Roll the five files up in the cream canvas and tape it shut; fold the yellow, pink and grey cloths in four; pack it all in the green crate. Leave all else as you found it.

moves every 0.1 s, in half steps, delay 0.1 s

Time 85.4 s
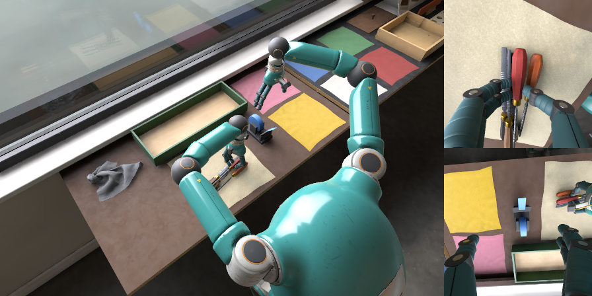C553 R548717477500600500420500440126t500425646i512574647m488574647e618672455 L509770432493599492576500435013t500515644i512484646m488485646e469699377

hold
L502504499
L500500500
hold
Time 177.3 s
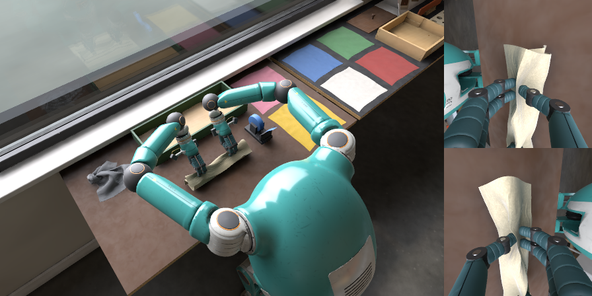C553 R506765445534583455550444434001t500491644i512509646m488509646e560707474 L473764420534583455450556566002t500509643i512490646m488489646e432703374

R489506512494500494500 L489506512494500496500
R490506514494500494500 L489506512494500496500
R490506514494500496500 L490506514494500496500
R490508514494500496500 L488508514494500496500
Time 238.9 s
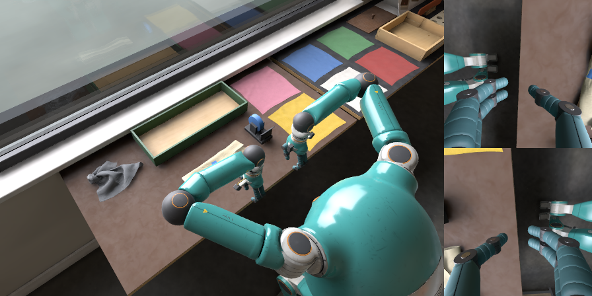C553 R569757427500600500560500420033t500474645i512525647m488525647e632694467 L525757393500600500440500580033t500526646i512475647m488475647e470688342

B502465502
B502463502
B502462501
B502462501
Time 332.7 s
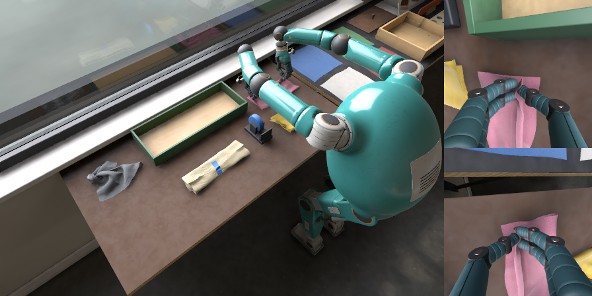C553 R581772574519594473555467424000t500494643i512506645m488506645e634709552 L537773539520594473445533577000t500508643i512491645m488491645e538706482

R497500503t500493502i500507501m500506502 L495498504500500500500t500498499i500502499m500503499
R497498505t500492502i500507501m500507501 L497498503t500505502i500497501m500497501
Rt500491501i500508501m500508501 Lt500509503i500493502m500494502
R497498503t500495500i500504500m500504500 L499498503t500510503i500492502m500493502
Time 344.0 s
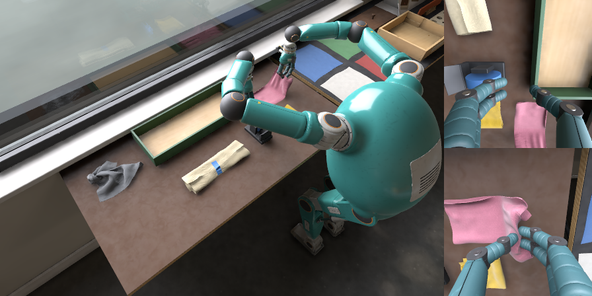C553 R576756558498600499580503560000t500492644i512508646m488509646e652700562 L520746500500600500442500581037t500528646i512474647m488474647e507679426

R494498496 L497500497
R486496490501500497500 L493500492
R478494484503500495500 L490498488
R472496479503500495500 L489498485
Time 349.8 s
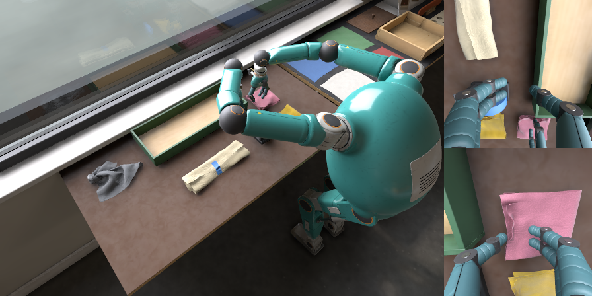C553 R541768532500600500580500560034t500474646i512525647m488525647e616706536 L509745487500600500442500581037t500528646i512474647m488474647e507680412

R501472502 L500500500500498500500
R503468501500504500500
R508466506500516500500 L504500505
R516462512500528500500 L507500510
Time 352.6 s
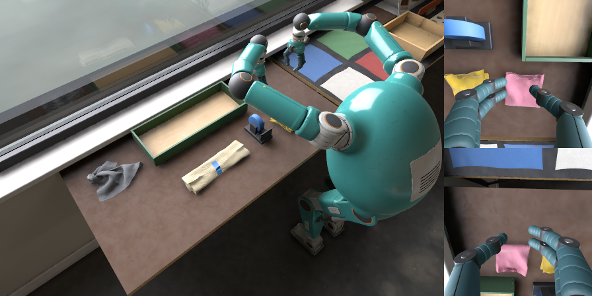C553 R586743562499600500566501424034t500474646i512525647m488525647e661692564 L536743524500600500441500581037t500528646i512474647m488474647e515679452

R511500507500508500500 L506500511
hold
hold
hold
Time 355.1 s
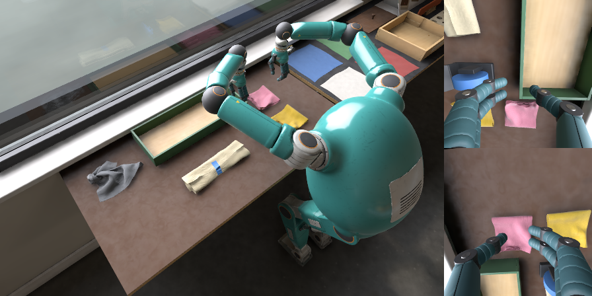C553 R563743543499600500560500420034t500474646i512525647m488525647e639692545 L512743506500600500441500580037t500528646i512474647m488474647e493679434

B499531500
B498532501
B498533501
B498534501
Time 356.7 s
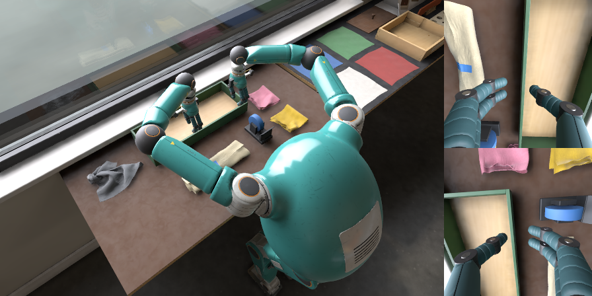C553 R513743502499600500561501421034t500474646i512525647m488525647e589692505 L463743464500600500440500580037t500528646i512474647m488474647e444679393

B498540501
B498540501
B498541501
B498541501
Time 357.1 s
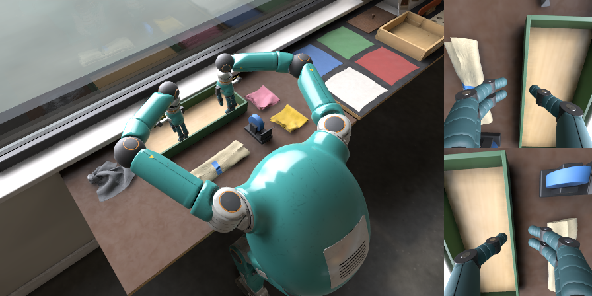C553 R499743490499600500561501421034t500474646i512525647m488525647e575692494 L449743452500600500440500580037t500528646i512474647m488474647e430679381

B498540501
B498540501
B498540501
B498539501
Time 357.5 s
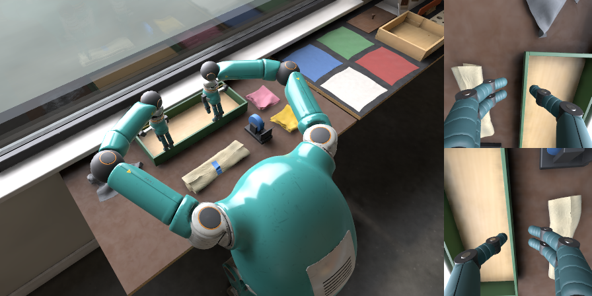C553 R484743479499600500561501421034t500474646i512525647m488525647e561692482 L435743440500600500439500580037t500528646i512474647m488474647e416679369

B498539501
B498538501
B498538501
B498537501
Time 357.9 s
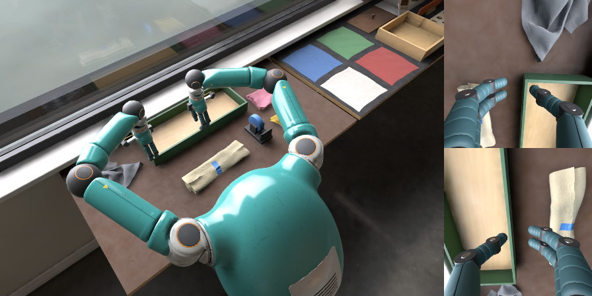C553 R471743467499600500561501421034t500474646i512525647m488525647e547692471 L421743429500600500439500579037t500528646i512474647m488474647e403679357

B499537501
B499536501
B498535501
B498534501
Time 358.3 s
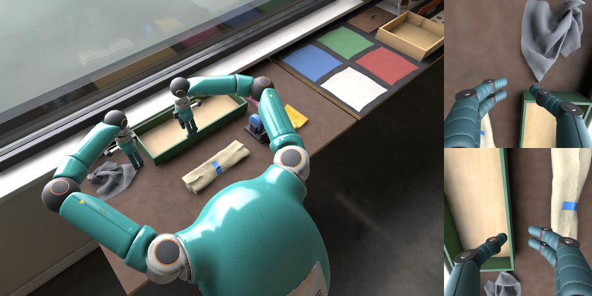C553 R458743457499600500562500421034t500474646i512525647m488525647e534692461 L408743418500600500439500579037t500528646i512474647m488474647e390679346

B498533500
B498533500
B499532501
B499530501
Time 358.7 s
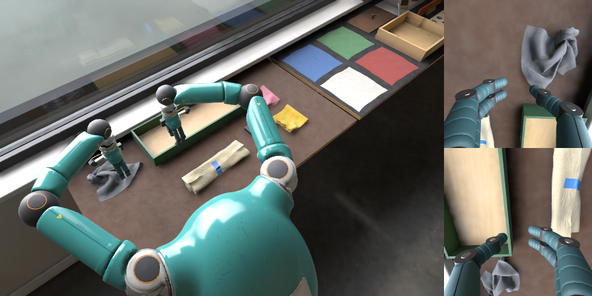C553 R447743447499600500562501421034t500474646i512525647m488525647e523692451 L397743408500600500439500579037t500528646i512474647m488474647e379679336

B499529501
B498528501
B498527501
B499525500
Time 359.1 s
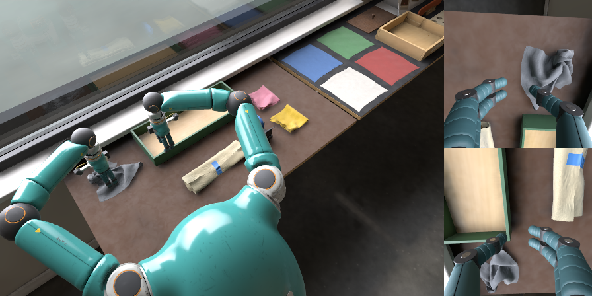C553 R437743438499600500562500422034t500474646i512525647m488525647e512692442 L387743400500600500439500579037t500528646i512474647m488474647e369679328

B499524500
L501500502 B499523501
B499522501
B499520500
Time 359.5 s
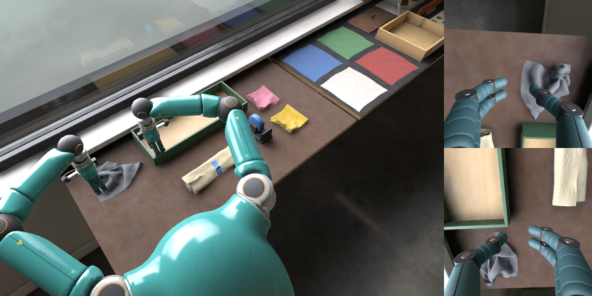C553 R428743431499600500562500422034t500474646i512525647m488525647e504692435 L379743392500600500438500579037t500528646i512474647m488474647e361679320

B499519500
B499517500
B499515501
B499514501
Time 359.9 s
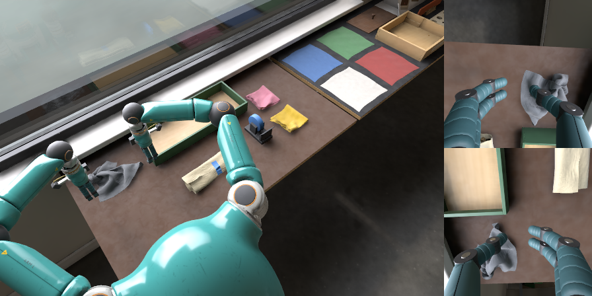C553 R422743426499600500562500422034t500474646i512525647m488525647e498692430 L373743387500600500438500579037t500528646i512474647m488474647e355679315

B500513500
B500511500
B500509500
B499508500
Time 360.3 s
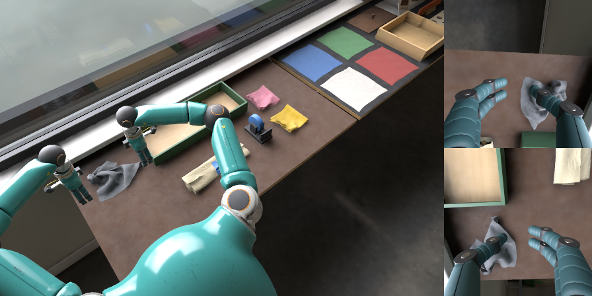C553 R418743422499600500562500422034t500474646i512525647m488525647e493692426 L369743383500600500438500579037t500528646i512474647m488474647e350679311

B499506500
B500504500
B500503500
hold
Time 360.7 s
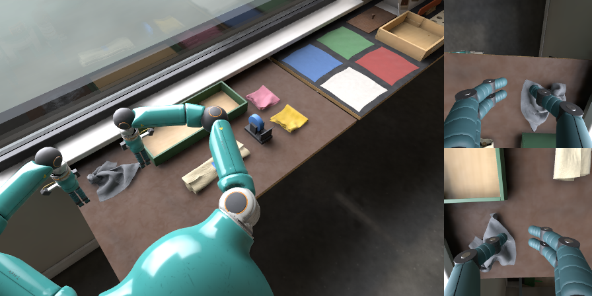C553 R416743421499600500562501422034t500474646i512525647m488525647e491692424 L367743382500600500438500579037t500528646i512474647m488474647e348679309

hold
hold
hold
hold
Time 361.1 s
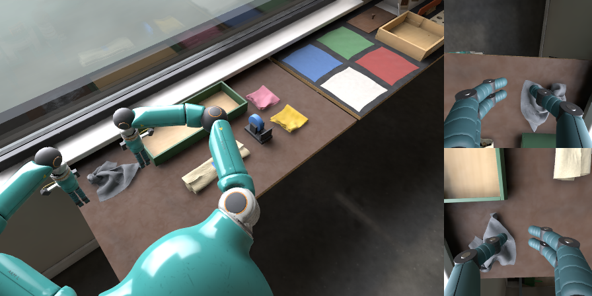C553 R416743421499600500562501422034t500474646i512525647m488525647e491692424 L367743382500600500438500579037t500528646i512474647m488474647e348679309

R494510508 L503512510500504500500t500499500m500501500
R488522521500498500500t500501500 L509526520500506500500i500501500
R481534531500496500500 L512538530500508500500t500498500m500502500
R476538537500496500500 L513546536500512500500
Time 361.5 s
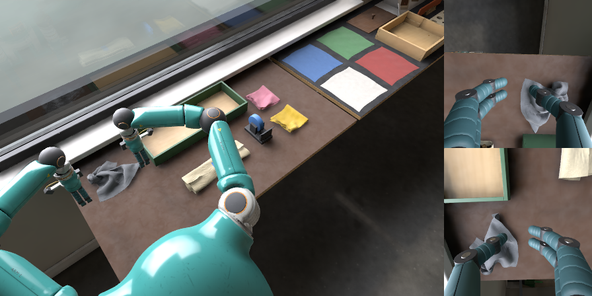C553 R414746424499600500563500422034t500474646i512525647m488525647e490693424 L368747385500600500441500581036t500527646i512474647m488474647e349681311

R474542538500496500500 L515550539500516500500t500495499i500503499m500504499
R476544537500496500500i500499500m500499500 L515550539500516500500t500498500i500503500m500502500
R479544534502496499500 L511548534500516500500t500497499i500503499m500503499
R482540529502496499500 L511546528500516500500t500499500i500502500m500501500
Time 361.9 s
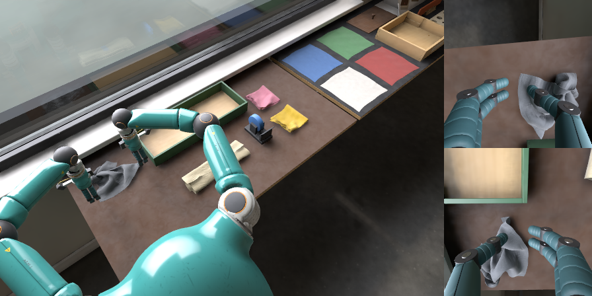C553 R409756432500600500566500424033t500474646i512525647m488525647e484698422 L372758393500600500450500587029t500524645i512477646m488477647e353687320

R485538519500496500500 L509540520500514500500i500501500
R492534513501496502500 L504534513500512500500
R494532508 L503532510
R496530506 L502528508500502500500
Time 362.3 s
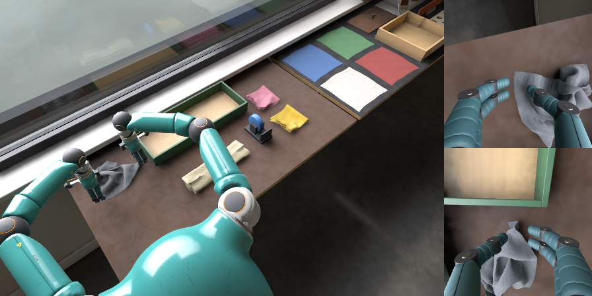C553 R407764436500600500568500427033t500474646i512524647m488524647e480702421 L373766397500600499459501591028t500523645i512478646m488478646e356693325

R497530503 L501526504
R496526501 L501524504
R499522503 L501520504
R499520503 L501516502
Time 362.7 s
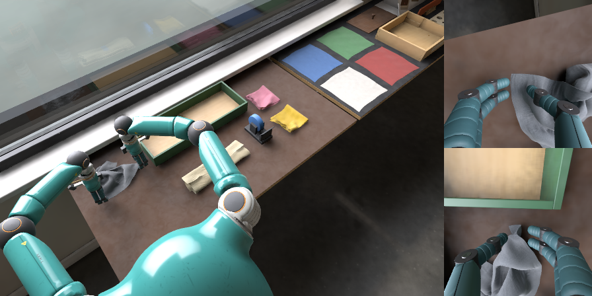C553 R406770437500600500568500427033t500474646i512524647m488524647e479706420 L373772398500600499460501592028t500523645i512478646m488478646e357697327

R498516501 L500512500
R500510500 L500508500
R500504500
hold
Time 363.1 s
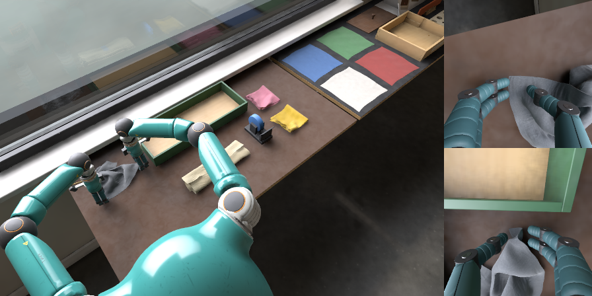C553 R406773437500600500568500426033t500474646i512524647m488524647e478708420 L373774398500600499460501592028t500523645i512478646m488478646e358698327

hold
L501500497
L504500492
hold
hold
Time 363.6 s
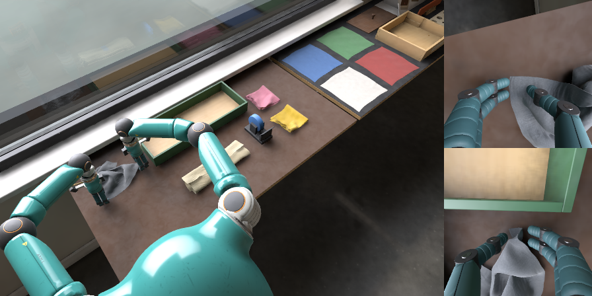C553 R406773437500600500568500426033t500474646i512524647m488524647e478708420 L374774397500600499460501592028t500523645i512478646m488478646e357698327

hold
L500502500
L500504500
L500506500
L500506500
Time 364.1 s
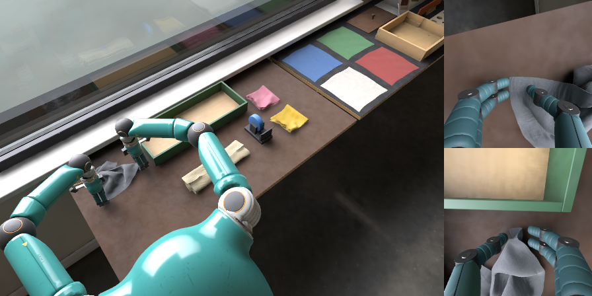C553 R406773437500600500568500426033t500474646i512524647m488524647e478708420 L374775398500600499460501592027t500522645i512478646m488478646e357698327

L500508500t500501500
hold
Lt500502501
hold
Lt500500501i500501500m500501500
L498506501t500496499i500504499m500504499
L499506503t500501500i500500501m500501500
L499506503t500497499i500503499m500503499
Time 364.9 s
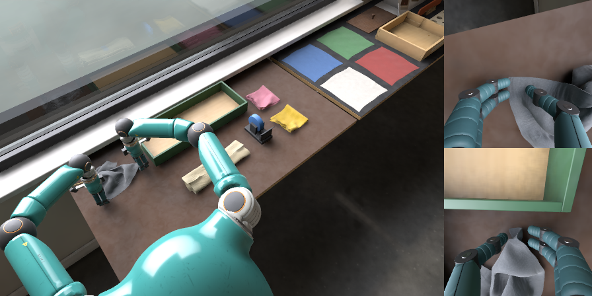C553 R406773437500600500568500426033t500474646i512524647m488524647e478708420 L374775398500600499460500592023t500520644i512480646m488480646e357699327

L499506503t500493498i500506498m500506498
L499506503t500489497i500509497m500509497
L499504503
L499504503t500494499i500505499m500506499
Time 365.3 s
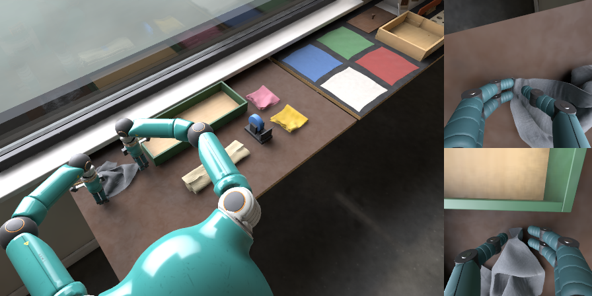C553 R406773437500600500568500426033t500474646i512524647m488524647e478708420 L373775399500600499460501592009t500512642i512486644m488486644e358699327

L499504503t500496500i500504500m500504500
L499504503t500497500i500504500m500504500
L499506503t500497500i500504500m500504500
hold
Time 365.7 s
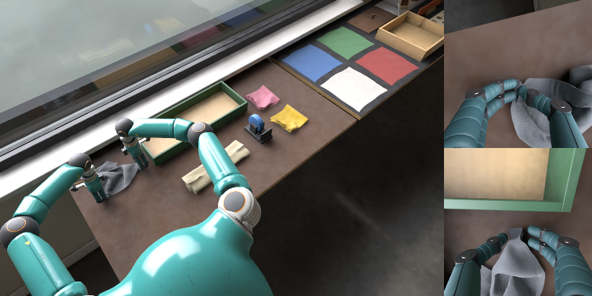C553 R406773437500600500568500426033t500474646i512524647m488524647e478708420 L373776399500600499460501592000t500507641i512490644m488491644e358699328

Lt500499500i500502500m500502500
Lt500501501i500501501m500501501
Lt500502502i500500501m500499501
Lt500503502i500499501m500498501
Lt500504502i500498501m500498501
Lt500501501i500501500m500500501
L500506500t500498500i500503500m500503500
L499504503t500495498i500506498m500505498
L499502503t500494498i500506498m500506498
L499502503t500494498i500506498m500506498
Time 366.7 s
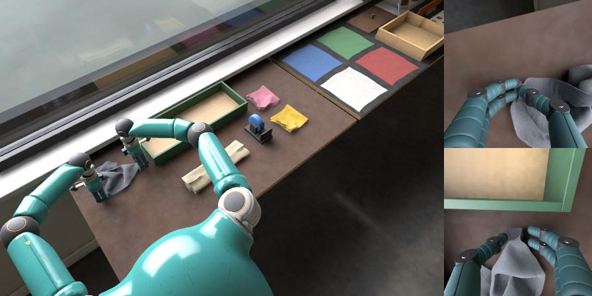C553 R406773437500600500568500426033t500474646i512524647m488524647e478708420 L373775400500600499460501592000t500507642i512491645m488492645e359700328

hold
Li500507498m500506498
Lt500494498
hold
Lt500493497m500507498
Li500507498
Rt500503499i500498499m500498499 Lm500507497
Rt500507498i500495499m500495499 Li500508497m500507497
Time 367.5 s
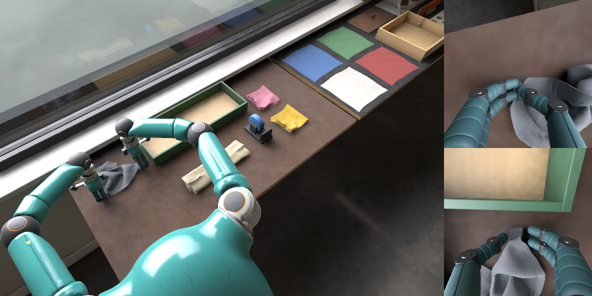C553 R406773437500600500568500426032t500474646i512524647m488524647e478708420 L373775400500600499460501592000t500506643i512492645m488493646e359699329

Rt500503499i500498499m500498499 Lt500492497
Rt500505499i500496499m500496499
Rt500498501i500501501m500501501
Rt500502500i500498500m500498500 Lm500508497
Rt500500501i500499501m500499501
Rt500503500i500498500m500498500 Lt500492496
Rt500507498i500494499m500494499
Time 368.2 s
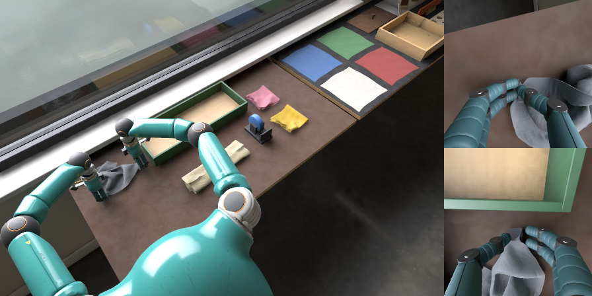C553 R406773437500600500568500426023t500480645i512520646m488520646e478708420 L373775400500600499460501592000t500506643i512492645m488493646e359699329

Rt500501500i500499500m500499500 Li500508497
Rt500503499i500497499m500497499
Rt500501500
Rt500504499i500496499m500496499
Rt500507497i500494498m500494498
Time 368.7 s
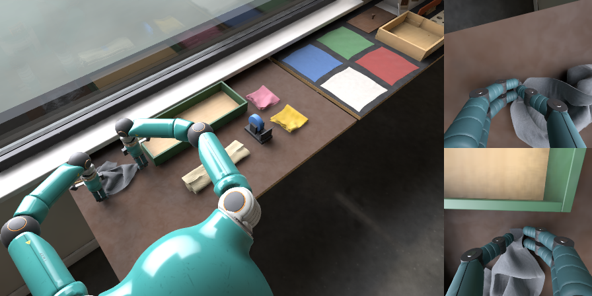C553 R406773437500600500568500426014t500485644i512516645m488516645e478708420 L373775400500600499460501592000t500506643i512492645m488493646e359699328

R500502500t500509497i500493498m500493498
Rt500508497i500494498m500494498
Ri500495499m500495499
Rt500504499i500496499
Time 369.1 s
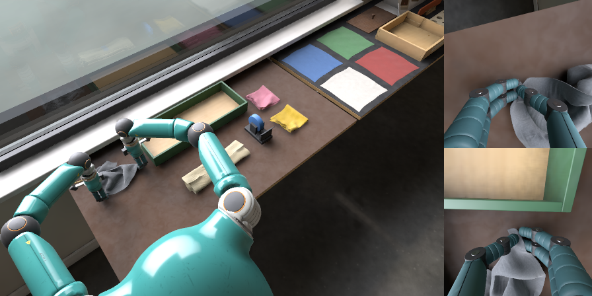C553 R406773437500600500568500426000t500494641i512509643m488509643e478708420 L373775400500600499460501592000t500506643i512492645m488493646e359699329

Rm500497500
Ri500497500m500497500
Rt500503499i500496499m500496499
Rt500504499i500496499
Ri500496499m500496499
hold
Rt500505499i500495499m500495499
Rt500505498
R500498500i500495498m500495498 L500500500
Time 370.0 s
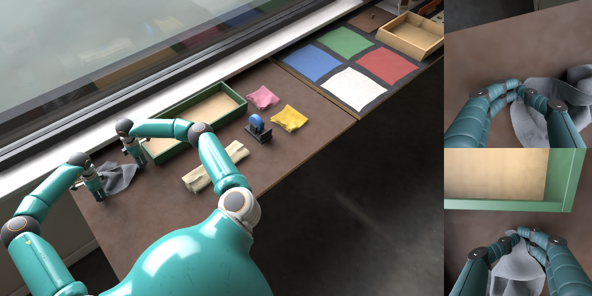C553 R406773437500600500568500426000t500495642i512507645m488507645e478708420 L373775400500600499460501592000t500506643i512492645m488493646e359699329

R498494501t500506498i500494498m500494498 L500494500
R498488501 L497486499
R499482498 L497478499
R499478498t500507497i500494498m500493497 L497472499
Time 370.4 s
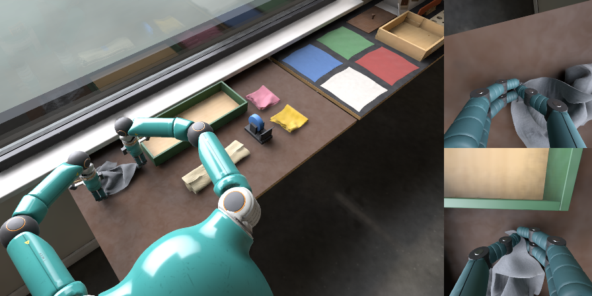C553 R406771437500600500568500426000t500495643i512506645m488507645e478707420 L373773400500600499460501592000t500506643i512493645m488493646e358699328

R497474497 L497468499500498500500
R496468495499502498500i500493497 L495464497500494500500
R498460492 L488458495500492500500
R496454489500504500500 L484452495500490500500
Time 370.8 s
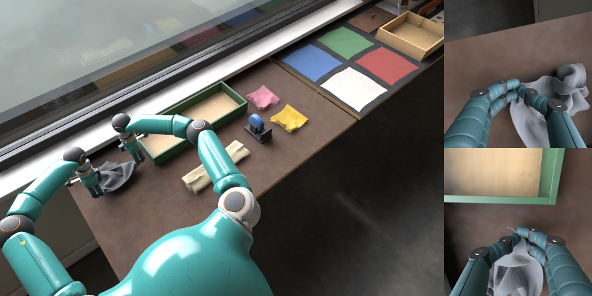C553 R405765436500600500567500426000t500496643i512506645m488507645e478704420 L372765399500600499457501590000t500506643i512493645m488493646e358695327

R498448486 L481446493500490500500
R498442486500502500500 L479442494500492500500
R496440487500502500500 L477440493500492500500
R494438487500504500500 L477438495501490502500
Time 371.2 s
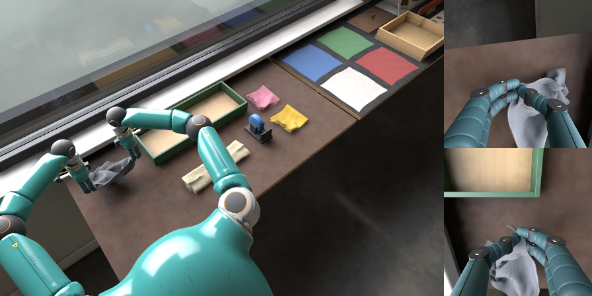C553 R404753433500600500566500425000t500496643i512506645m488507645e478698420 L367753398500600499451501587000t500506643i512494645m488493646e356689324

R494438489 L480440498501490502500
R496440493499502498500 L485440499500492500500
R496440495 L487440498500494500500
R494440496500502500500 L485440500500496500500
